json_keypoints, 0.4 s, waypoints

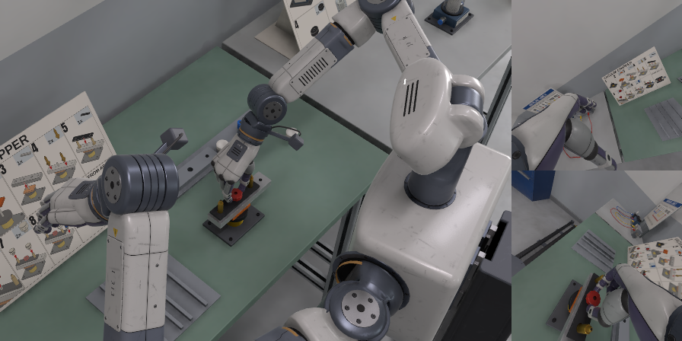R 458 -137 107, 0 0 -100, 22 98 0, 13, tips 15 27 124, 15 66 126, 7 45 63, -10 41 57, -22 41 51. L 432 341 548, 0 0 -100, -100 0 0, 96, tips 15 12 123, 21 -106 124, 4 -106 125, -13 -107 122, -28 -104 102. Base. Camera -26 794 1435, 27 -58 -76, -87 -49 6
{"right": {"points": [458.3, -136.0, 226.8, 454.3, -152.6, 106.9, 461.4, -120.4, 106.8], "thumb": [14.8, 27.1, 124.0], "index": [15.2, 65.7, 125.5], "middle": [6.7, 44.6, 63.0], "ring": [-9.7, 41.2, 56.7], "little": [-21.7, 41.2, 51.3]}, "left": {"points": [431.8, 341.1, 667.8, 373.9, 341.1, 547.8, 489.9, 341.1, 547.8], "thumb": [15.0, 12.0, 123.1], "index": [21.1, -105.7, 124.2], "middle": [4.0, -106.2, 125.3], "ring": [-12.5, -106.9, 121.5], "little": [-28.1, -104.4, 102.2]}, "base": [0.0, 0.0, 0.000]}

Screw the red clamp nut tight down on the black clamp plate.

{"right": {"points": [458.5, -136.3, 226.4, 452.5, -145.5, 106.5, 461.8, -127.8, 106.4], "thumb": [16.8, 43.2, 119.3], "index": [17.7, 48.1, 120.3], "ring": [-10.7, 43.3, 55.6], "little": [-21.5, 41.6, 50.9]}, "left": {"points": [432.2, 341.3, 667.7, 374.2, 341.3, 547.7, 490.2, 341.3, 547.7]}, "base": [0.0, -0.1, 0.000]}
